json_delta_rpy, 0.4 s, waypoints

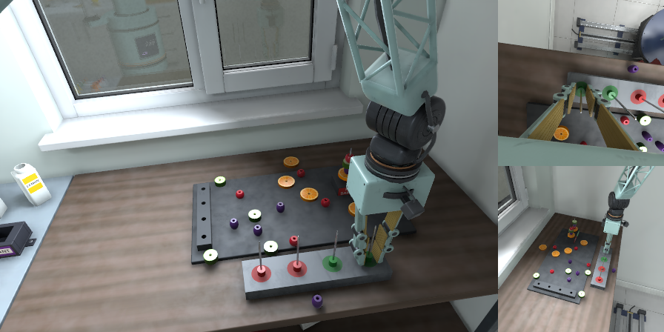R 721 -417 56, 0 0 -100, -53 85 0, 28. Base. Camera 218 -412 659, 69 38 -61, 43 -90 -7

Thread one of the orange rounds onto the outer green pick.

{"arm": {"position": {"x": 0.1, "y": 0.0, "z": 14.7}, "rotation": {"roll": -0.1, "pitch": -0.2, "yaw": 0.0}}, "base": {"forward": -0.2, "left": 0.2, "turn_left": 0.0}}
